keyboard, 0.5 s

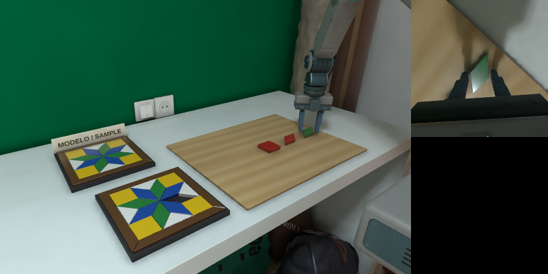R 351 389 906, 1 100 0, 99 -1 -17, 42. Base. Camera 418, 0 42 91, 100 0 0

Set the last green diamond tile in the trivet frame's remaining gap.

> f1 x11
